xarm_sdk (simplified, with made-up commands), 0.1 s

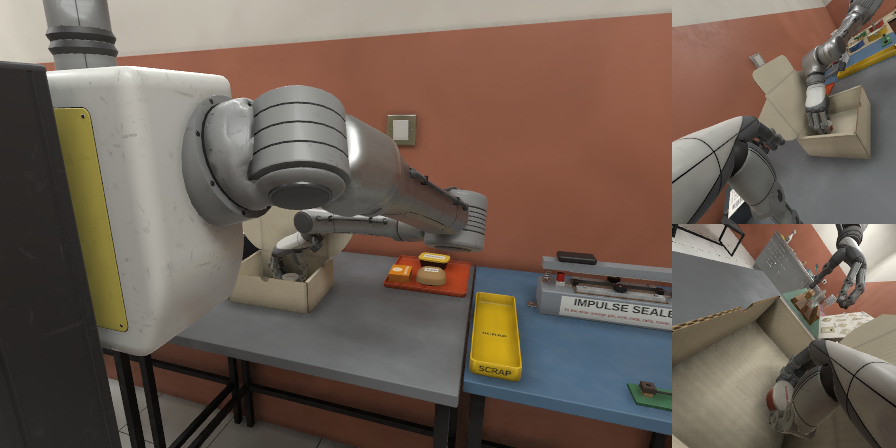R 592 49 825, 22 7 -97, -8 100 6, 36, tips 14 25 134, 26 76 136, 7 78 136, -11 71 131. L 521 296 949, 22 -21 -95, -68 66 -30, 104, tips 9 10 133, 25 -112 135, 6 -113 135, -12 -114 131. Base. Camera -300 -426 1265, 90 34 -28, 35 -94 -2
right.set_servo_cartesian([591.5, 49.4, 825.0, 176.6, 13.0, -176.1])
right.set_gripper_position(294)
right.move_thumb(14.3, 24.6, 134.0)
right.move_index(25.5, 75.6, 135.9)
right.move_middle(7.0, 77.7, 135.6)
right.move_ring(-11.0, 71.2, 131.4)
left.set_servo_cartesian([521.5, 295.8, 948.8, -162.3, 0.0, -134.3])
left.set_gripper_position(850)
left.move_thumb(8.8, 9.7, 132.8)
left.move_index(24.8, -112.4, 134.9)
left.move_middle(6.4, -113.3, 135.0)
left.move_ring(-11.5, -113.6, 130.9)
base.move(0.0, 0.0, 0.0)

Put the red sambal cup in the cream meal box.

right.set_servo_cartesian([591.5, 49.4, 824.9, 176.7, 13.0, -176.0])
right.set_gripper_position(305)
right.move_thumb(14.4, 24.2, 133.8)
right.move_index(25.4, 76.5, 135.7)
right.move_middle(6.9, 78.4, 135.3)
right.move_ring(-11.0, 72.7, 131.4)
left.set_gripper_position(847)
left.move_thumb(8.4, 9.9, 132.7)
left.move_index(25.0, -112.2, 134.8)
left.move_middle(6.3, -113.2, 135.0)
left.move_ring(-11.3, -113.7, 130.8)
